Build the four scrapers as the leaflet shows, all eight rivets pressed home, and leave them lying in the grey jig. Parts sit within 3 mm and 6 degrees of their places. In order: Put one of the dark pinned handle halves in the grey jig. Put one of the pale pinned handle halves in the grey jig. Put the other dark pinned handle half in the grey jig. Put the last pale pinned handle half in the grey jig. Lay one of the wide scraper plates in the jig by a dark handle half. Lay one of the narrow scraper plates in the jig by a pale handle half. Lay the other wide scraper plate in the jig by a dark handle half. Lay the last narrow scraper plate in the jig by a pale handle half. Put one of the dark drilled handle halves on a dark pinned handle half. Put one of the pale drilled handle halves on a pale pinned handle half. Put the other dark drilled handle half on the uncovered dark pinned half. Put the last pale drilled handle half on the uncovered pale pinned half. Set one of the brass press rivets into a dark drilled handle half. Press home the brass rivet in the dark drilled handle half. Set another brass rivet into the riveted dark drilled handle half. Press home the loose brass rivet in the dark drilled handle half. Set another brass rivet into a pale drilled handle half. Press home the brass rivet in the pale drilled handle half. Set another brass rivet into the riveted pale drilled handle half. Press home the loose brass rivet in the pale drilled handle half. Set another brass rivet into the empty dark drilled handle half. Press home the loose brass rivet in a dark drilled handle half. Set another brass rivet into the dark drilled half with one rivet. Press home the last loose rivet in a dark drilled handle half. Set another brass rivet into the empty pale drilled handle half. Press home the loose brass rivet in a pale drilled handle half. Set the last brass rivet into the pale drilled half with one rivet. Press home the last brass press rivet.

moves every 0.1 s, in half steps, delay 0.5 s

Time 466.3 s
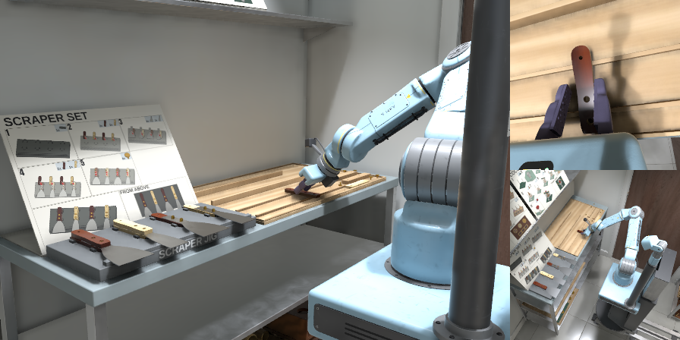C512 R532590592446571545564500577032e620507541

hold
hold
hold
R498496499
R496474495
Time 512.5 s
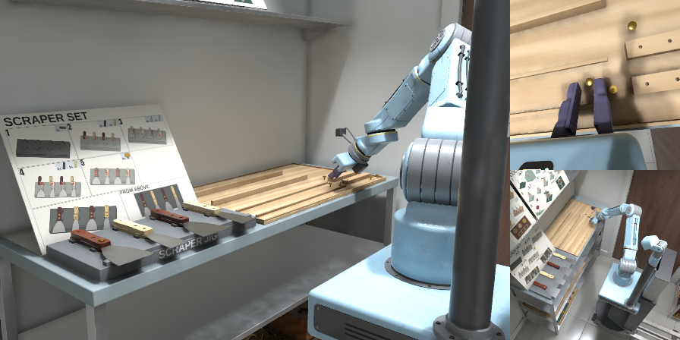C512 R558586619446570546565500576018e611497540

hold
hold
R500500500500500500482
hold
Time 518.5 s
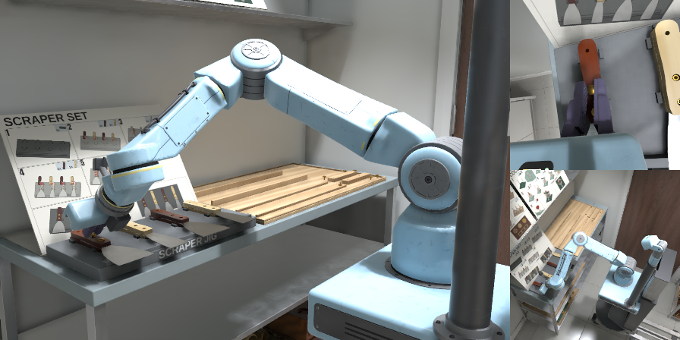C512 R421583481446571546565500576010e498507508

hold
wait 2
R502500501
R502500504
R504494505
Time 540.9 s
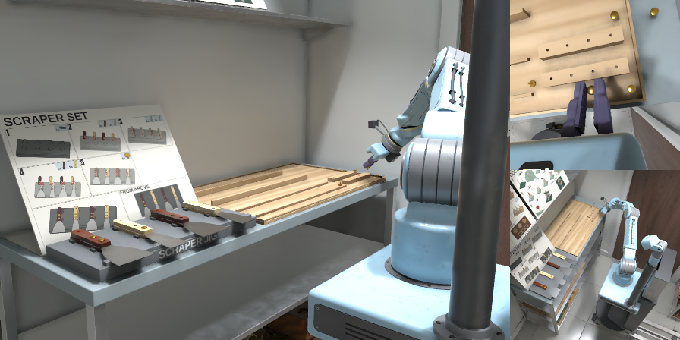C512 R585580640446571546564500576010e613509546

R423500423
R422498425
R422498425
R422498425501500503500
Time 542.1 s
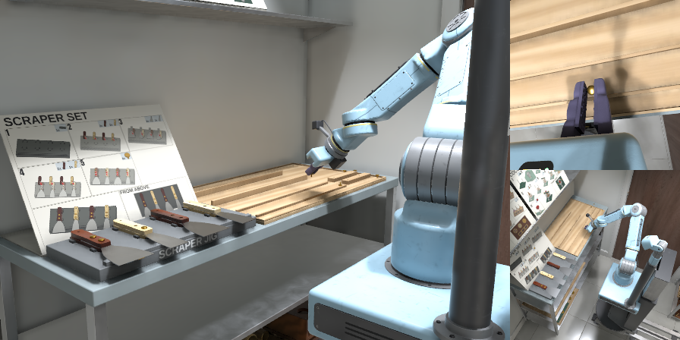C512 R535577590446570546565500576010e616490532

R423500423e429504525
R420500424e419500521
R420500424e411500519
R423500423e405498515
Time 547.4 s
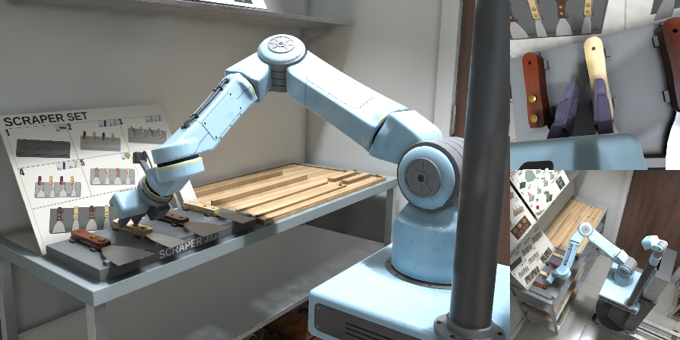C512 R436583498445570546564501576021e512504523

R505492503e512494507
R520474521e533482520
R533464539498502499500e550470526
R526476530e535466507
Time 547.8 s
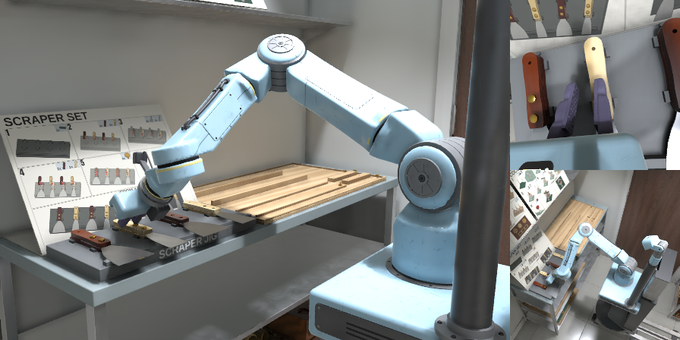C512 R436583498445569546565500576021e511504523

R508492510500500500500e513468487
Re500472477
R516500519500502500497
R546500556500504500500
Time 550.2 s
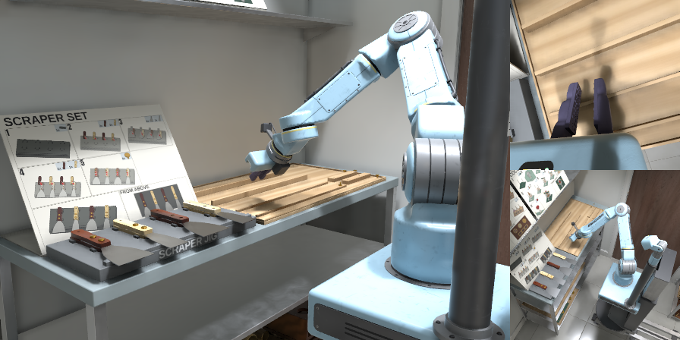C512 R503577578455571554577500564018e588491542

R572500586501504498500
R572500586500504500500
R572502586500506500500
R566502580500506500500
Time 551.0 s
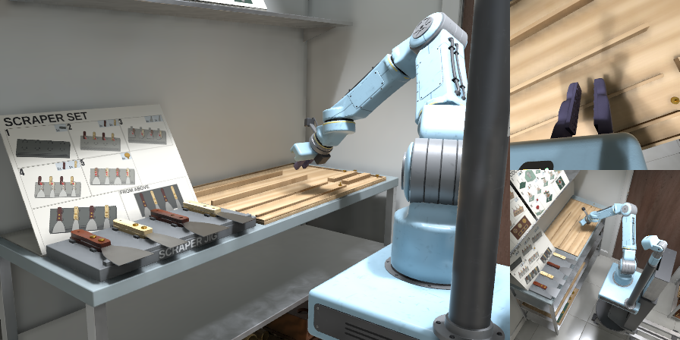C512 R535577616459571558581500558018e600492540

R573502584500506500500e484552535
R571504583500506500500e493562538
R568512581e504576540
R560522574500504500500e511586539
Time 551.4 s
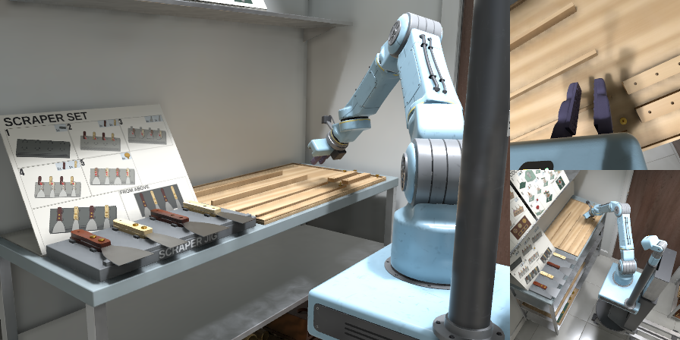C512 R550577634461570559583500555018e588491542

R552530562
R541534548
R527530533
R514514515
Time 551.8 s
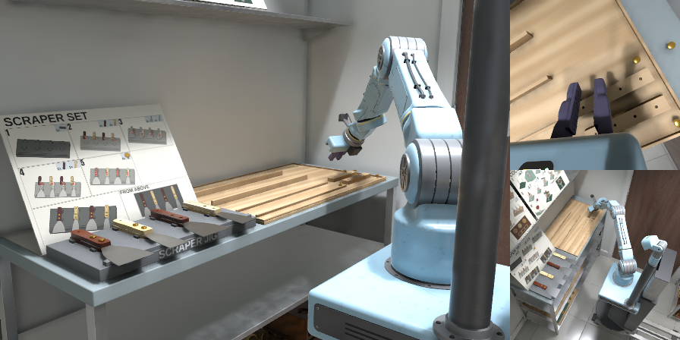C512 R566578653463571560586500552018e583502549

hold
R500498500
hold
R497506505
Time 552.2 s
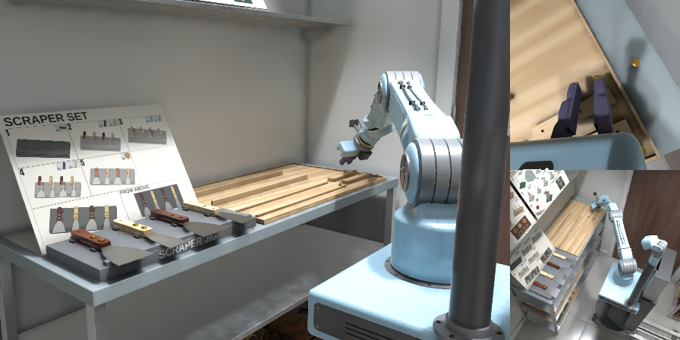C512 R576584665464571560586501550018e586521557

R490516513
R487526513
R491522506
R497514501
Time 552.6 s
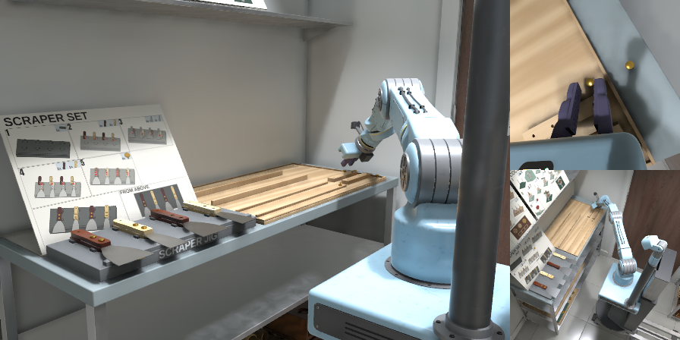C512 R577585666464571561586500550018e586525558

hold
R498504499
hold
hold
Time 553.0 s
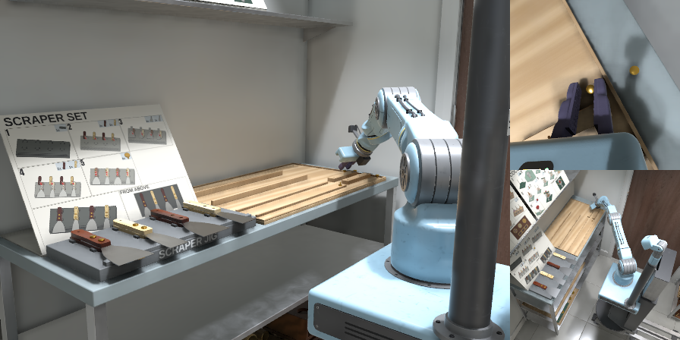C512 R575589668464571561586501550018e585531559

R500500500500500500482
hold
hold
hold
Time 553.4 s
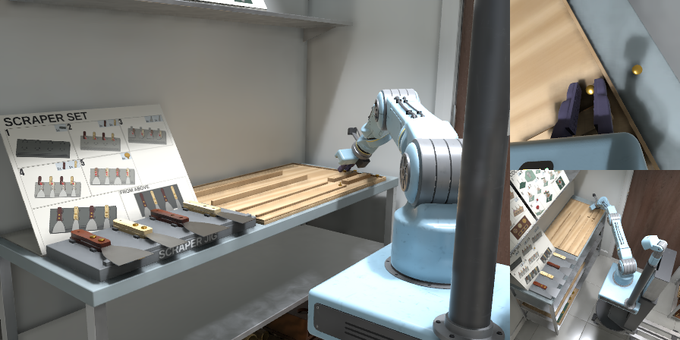C512 R575590668464571561586500550018e585532560

hold
hold
R500496500
R496474495
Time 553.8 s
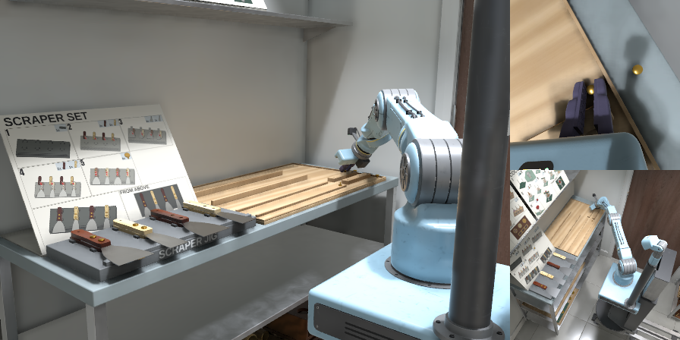C512 R575590668464571561586500550011e585532559

R489450487
R477442468
R466452449
R452466433500496500500
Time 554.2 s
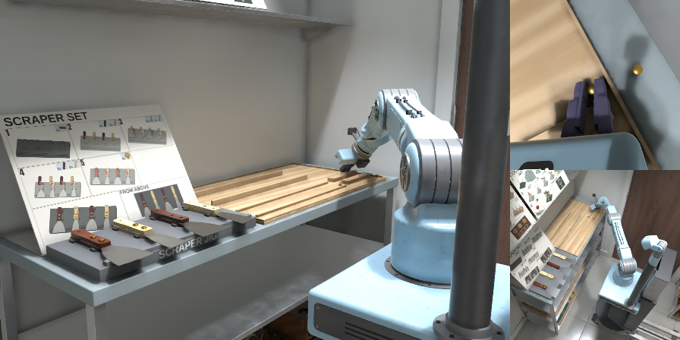C512 R575590668464571561586500550010e585532560

R439484419500494500500e500408458
R434498411500494500500e507420457
R435500407498494499500e513432459
R433500406498494499500e520442463
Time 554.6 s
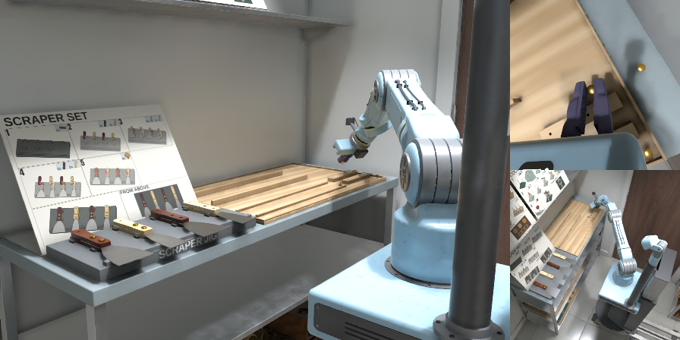C512 R571581663464571561586500550010e583520557

R436502410499494502500
R439502416499494502500
R445502425499494502500
R451502431499494502500
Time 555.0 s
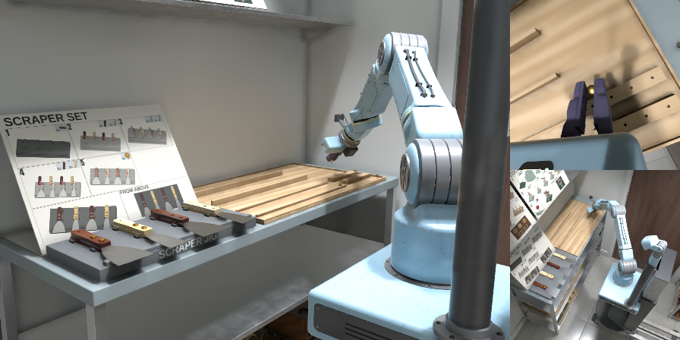C512 R558577645462570560585500553010e583500548

R447500426500494500500e554512493
R437496415500494500500e536508494
R431498409500494500500
R436500412499494502500
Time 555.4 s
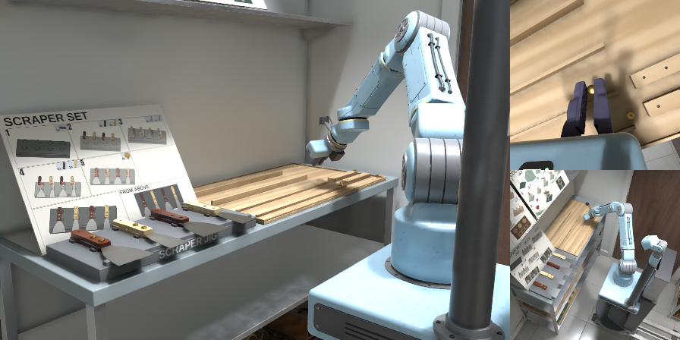C512 R544578626460571558582500557010e591490541

R435500411499494502500
R432500407500494500500
R432500407500494500500
R433500410500494500500e466500510
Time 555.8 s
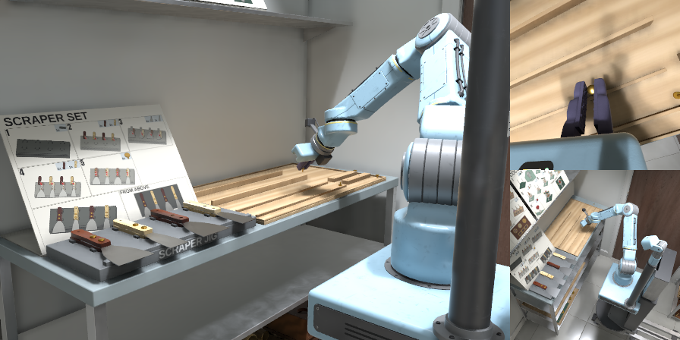C512 R531577608457571556579500561010e603492539

R433500410500494500500e458500512
R434502409498494499500e447498510
R434500409498494499500
R434500409500494500500
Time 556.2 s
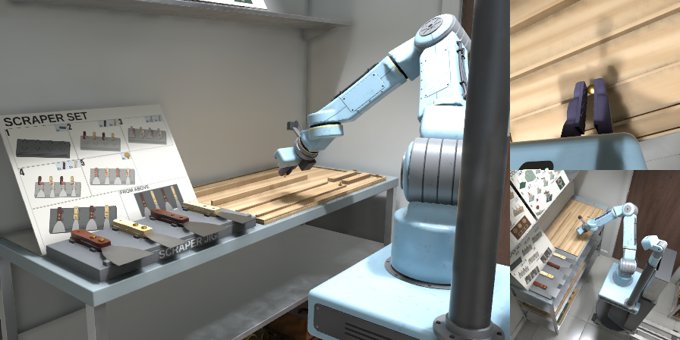C512 R517578588455571554577500564010e603493540

R434500409500494500500
R434500409500492500500e421500503
R432500407500492500500e413496497
R436500410500494500500e405490487
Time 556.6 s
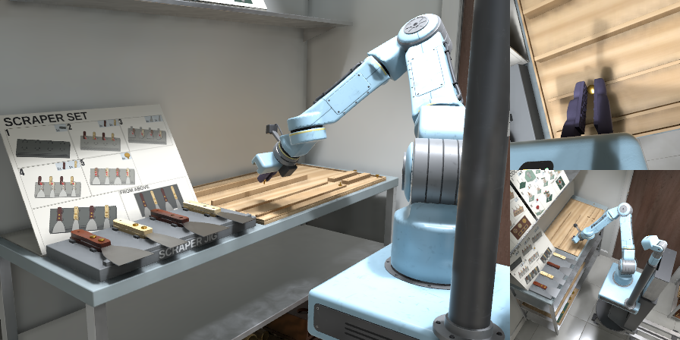C512 R503578568452571552574500568010e593492542

R434500409500494500500
R434502409498494499500
R434502408498494499500e405504475
R436500410500494500500e409508473
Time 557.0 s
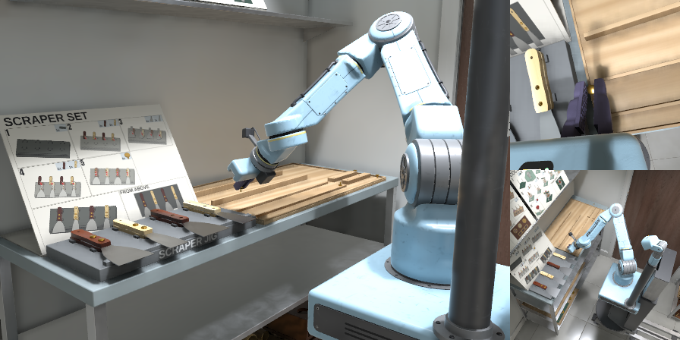C512 R488578548450571550570500571010e577491543

R444504422e418510474
R454508437500496500500e432512477
R473508463
hold
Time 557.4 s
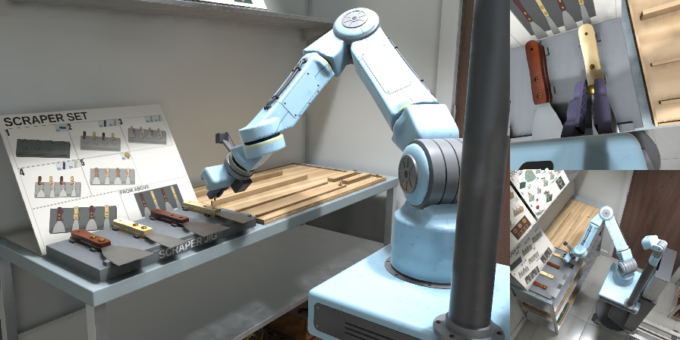C512 R474578528448571547567500574010e555490539

hold
hold
hold
R486510508
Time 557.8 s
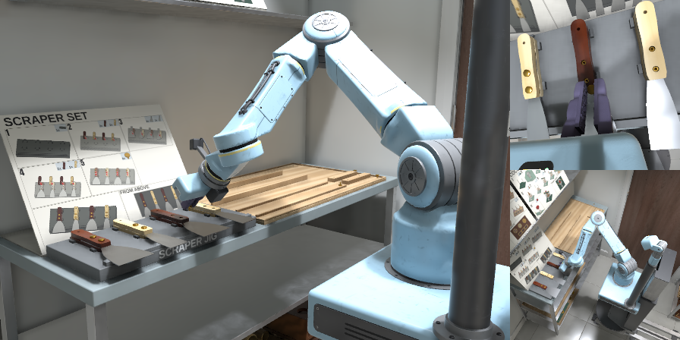C512 R462579512446571545564500577010e537492533

R475520515
R481518512
R495508504
R501506498
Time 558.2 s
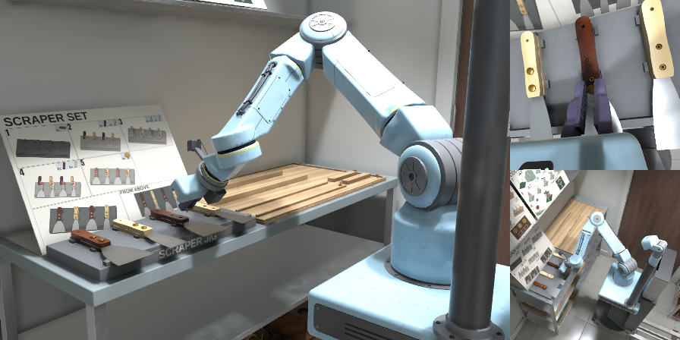C512 R462579512446571545564500577010e535492532

R500506500
R500506500
R500506500
hold
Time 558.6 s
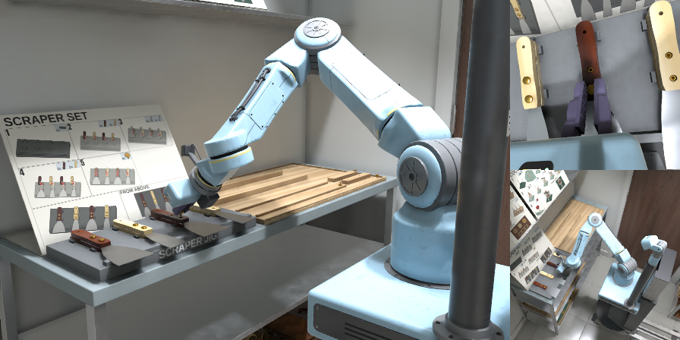C512 R458582514446571545564500577010e533495533

hold
hold
R500500500500500500511
hold
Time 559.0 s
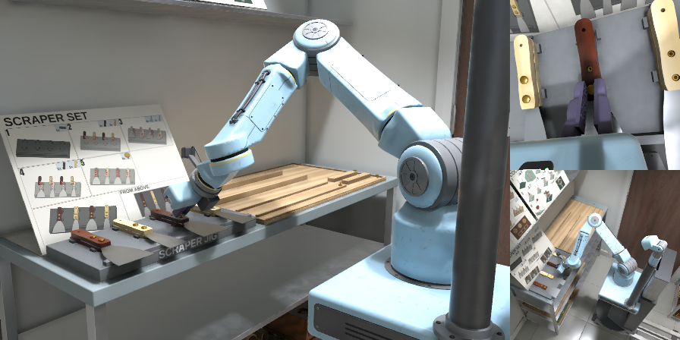C512 R458583514446571545564500577010e532496533

hold
hold
R502500501
R504500505
R504494505
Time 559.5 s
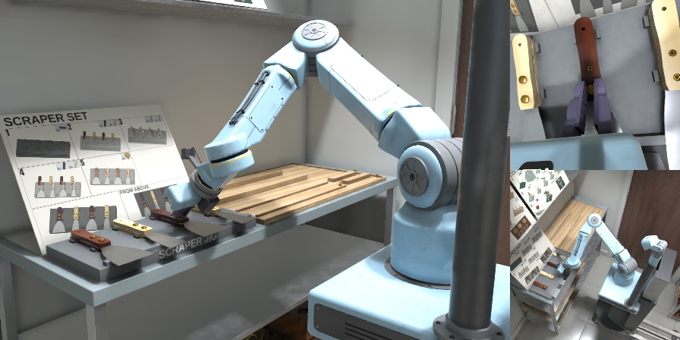C512 R458584514446571545564500577012e532496533

R502486504
R502486501
hold
R500498500
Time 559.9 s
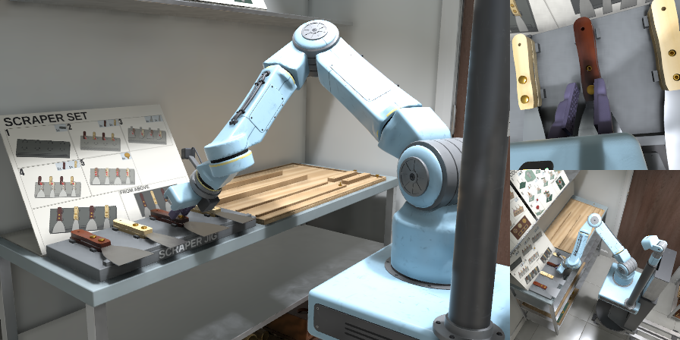C512 R459584514446571545564500577021e532496533

hold
hold
R491500488e488508500
R485502479
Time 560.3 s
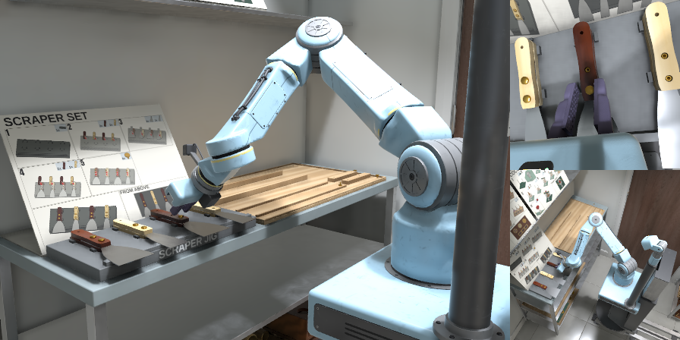C512 R459581514446571545564500577021e534494533

R488512486
R495518497
R498518503
R497520505
R495524504
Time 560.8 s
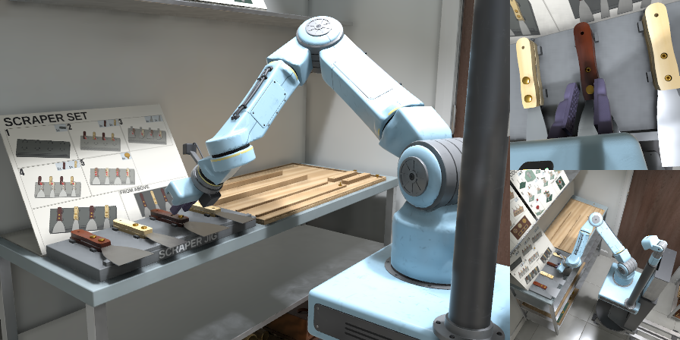C512 R459581513446571545564500577021e533495533

R494528506
hold
R494528506
hold
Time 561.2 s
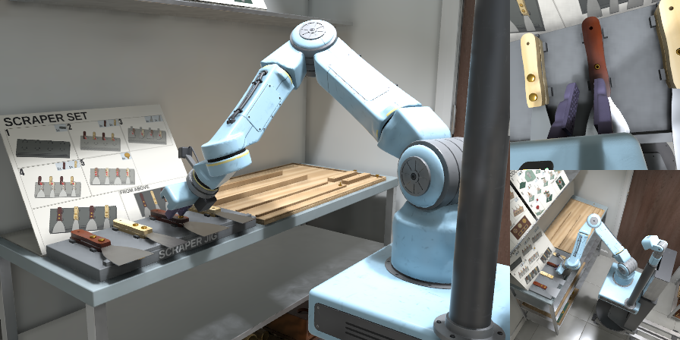C512 R457583512445570546564500577021e530496532

hold
R498510503
R503494502
R520476517e539482509
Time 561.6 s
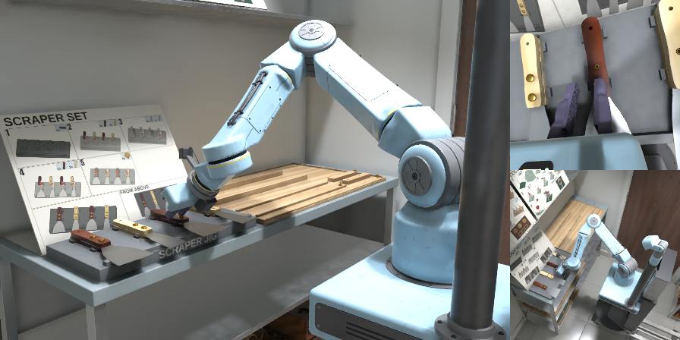C512 R457583512445569546564500577021e530497532

R541464537499500502497e567472517
R561474558e586474524
R570492570e595484529
R576500576e599492530
R578500575e604494525
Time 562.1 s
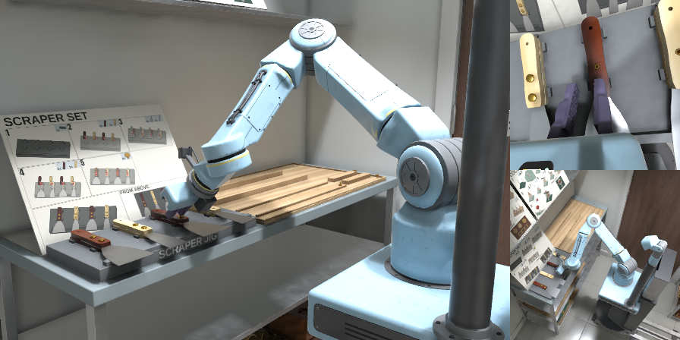C512 R457582512446571546564500577021e531495532

R578500575e606494518
R578500575e606496510
R577500574e605498505
R577500574e600500500
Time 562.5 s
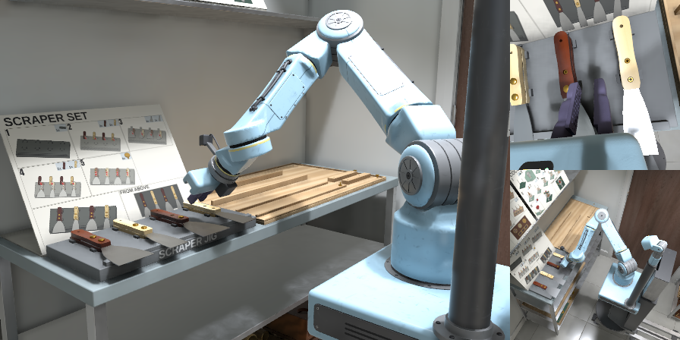C512 R469577523445570545564500577018e548491537

R579502578e597502494
R578502575e592502488
R577500574e586502482
R578500575e578502479
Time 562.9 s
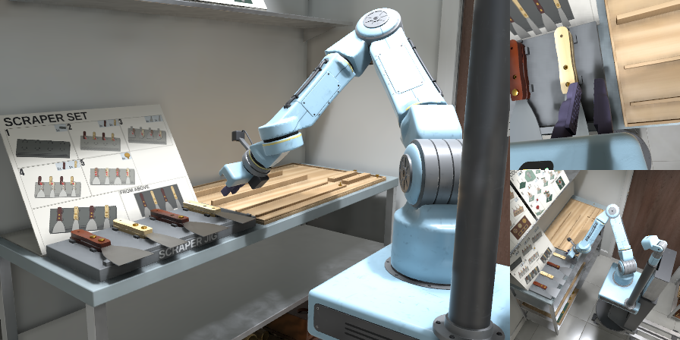C512 R486578540445571545564500577018e571489541

R580500576e570502477
R578500575e568508480
R577502574e561512483
R578502575e546506481
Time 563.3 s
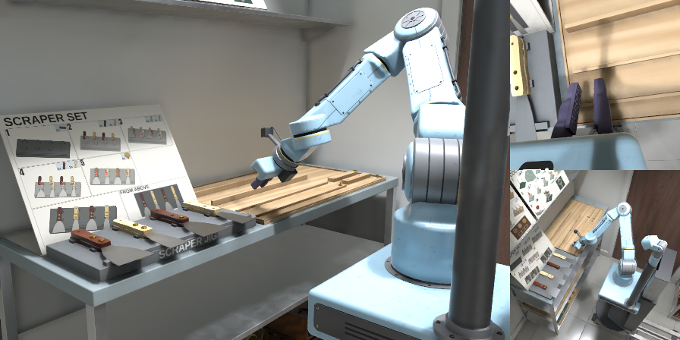C512 R503578556445571545564500577018e593489540

R577500574e529496480
R578500575
R578502575
R578502573501500498500
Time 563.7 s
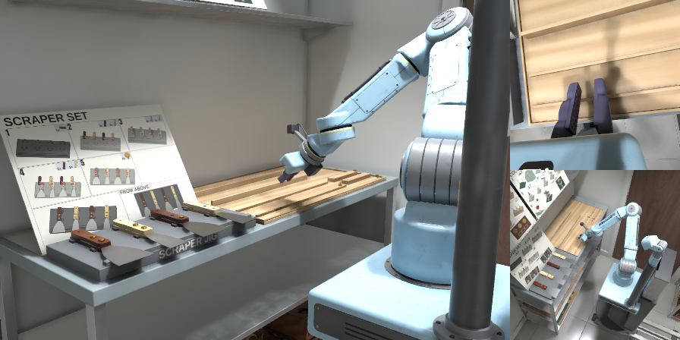C512 R520577572446571545564500577018e609490535

R576500572
R578500575
R577502574
R577502574
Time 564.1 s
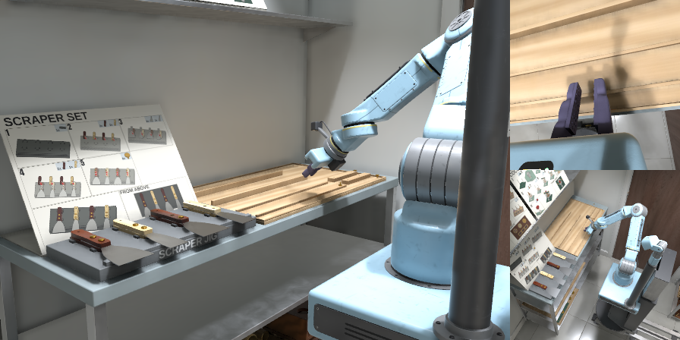C512 R538578589445571545564501577018e617490531

R578502575
R577502574e503534525
R578502575e507542527
R579502574e506548529
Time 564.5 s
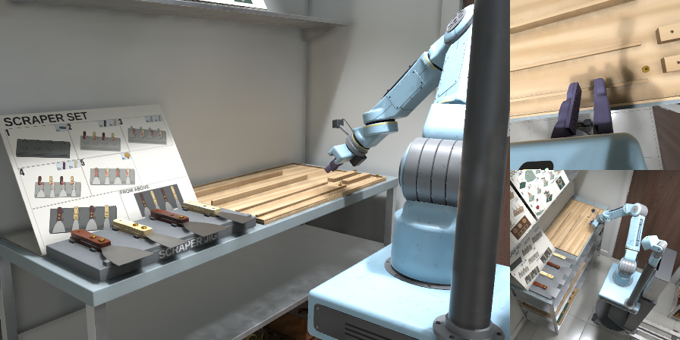C512 R555578606446571545564500577018e616489531

R575502573e505556534
R573506572e504564535
R569516567e503574537
R563524559e504582535
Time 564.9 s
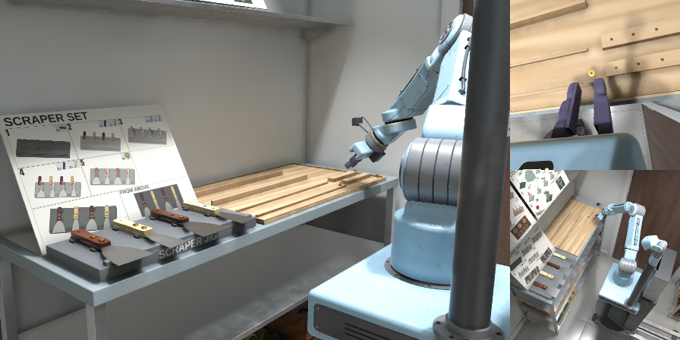C512 R572578622446571545564500577018e615494536

R553530548e505582531
R537530536
R518518520
R508506507
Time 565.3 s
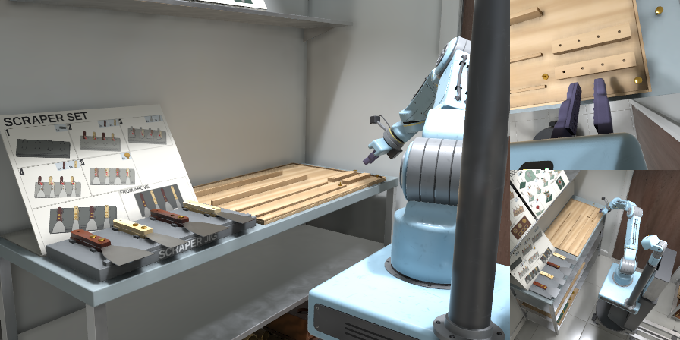C512 R589578638445571545564500577018e616506543

R502500501
hold
R497502501
R487510502
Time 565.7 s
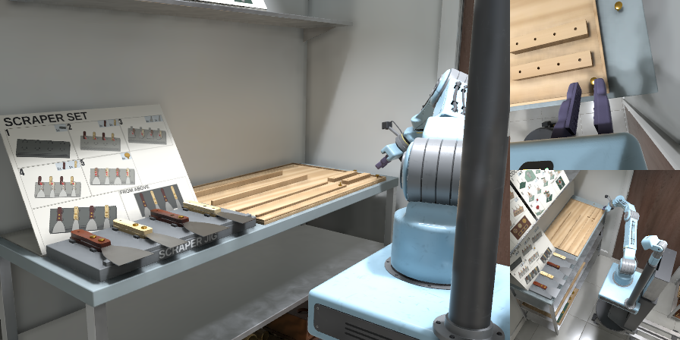C512 R600584649445571545564500577018e616523550

R476522504
R481526505
R493520500
R498510499
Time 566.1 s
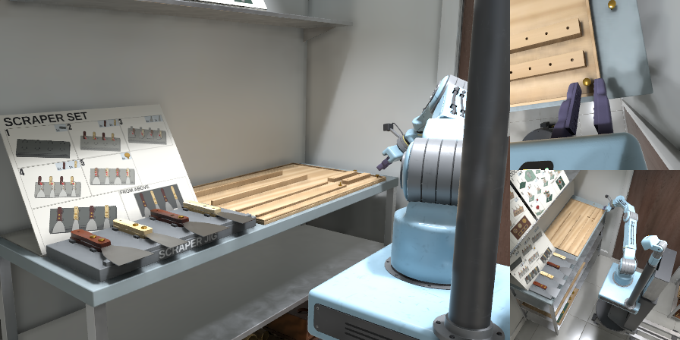C512 R601585650445570545564500577018e616526550

hold
R498500499
R500500500500500500482
hold
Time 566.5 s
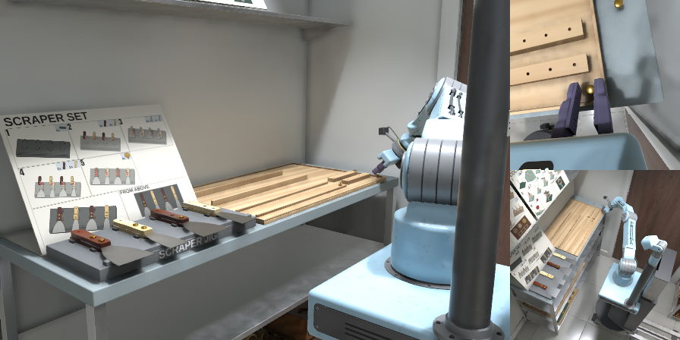C512 R597589651445570545564500577018e614527551

R500500500
hold
hold
hold
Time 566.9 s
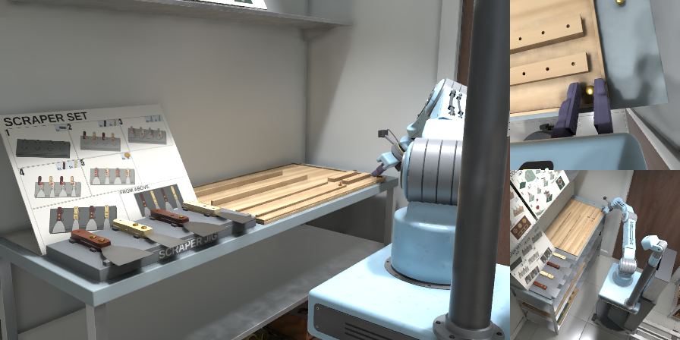C512 R597590651446570546564500577018e614527552

R498496499
R494472494
R485448486
R465442465
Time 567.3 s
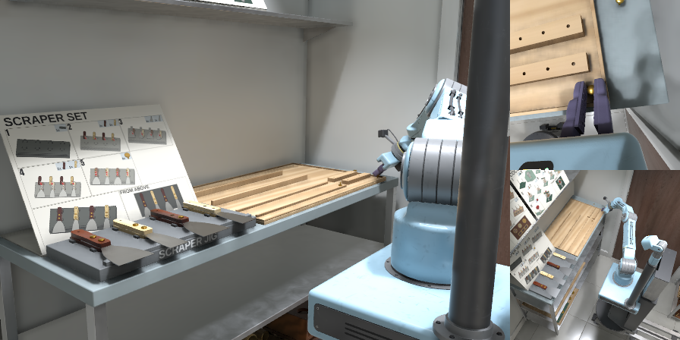C512 R597590651446570546564500577010e614527552

R445452448e498404461
R428468433e497408458
R422488425e496422460
R418500423e496436465
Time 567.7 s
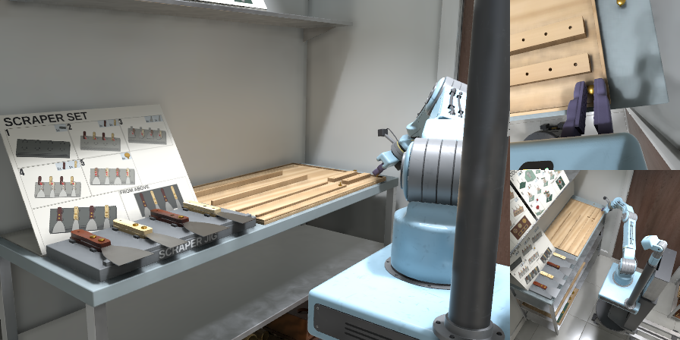C512 R596588650446570546564500577010e614525551

R418500423e495448469
R419500421e495454469
R418500420e498462473
R418498423e500472477
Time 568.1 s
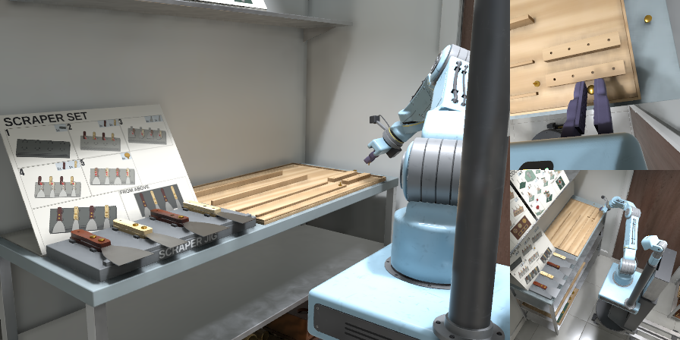C512 R585578640446570546565500576010e614506544

R418498423e504480481
R417498421
R418500423
R418500423
